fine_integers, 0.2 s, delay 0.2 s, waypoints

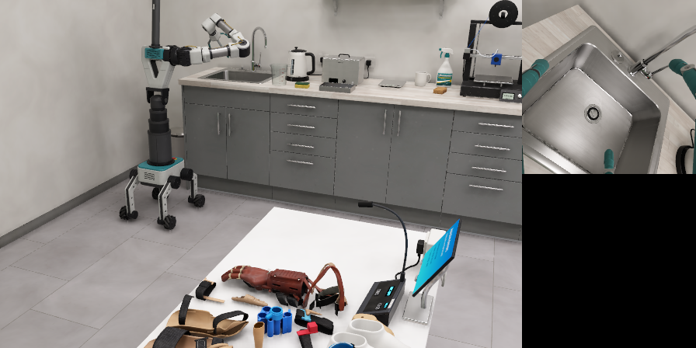R 618 -191 397, 79 4 -62, 18 -97 16, 175, tips 0 -96 200, 83 48 200, -83 48 200. Base. Camera -3067 -2112 930, 86 37 -35, 40 -92 0
61838,-19102,39691,27395,3556,13440,17490,0,-9621,19956,8322,4799,19961,-8323,4798,19961,0,0,0

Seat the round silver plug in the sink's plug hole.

61771,-19027,39746,27376,3562,13453,17490,0,-9617,19958,8319,4795,19963,-8319,4795,19963,6115,-3320,216
